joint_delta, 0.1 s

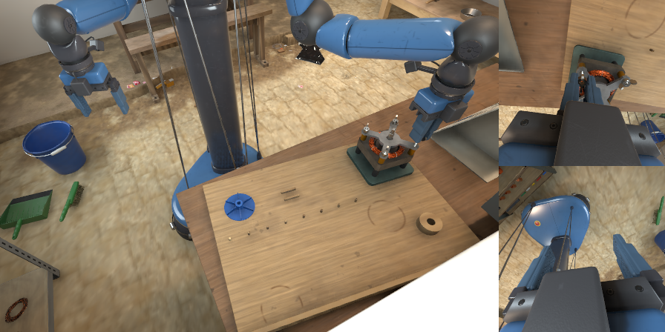R joints 12 -35 138 0 -103 -12, 216 -245 158, 0 0 -100, 0 -100 0, 94. L joints 48 11 94 0 -106 -31, 363 531 144, 0 0 -100, 29 -96 0, 13. Torso joints 800. Base. Camera 812 155 635, -62 -3 -79, 3 100 -6

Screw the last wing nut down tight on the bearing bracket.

L500498484500518500495 B500500500
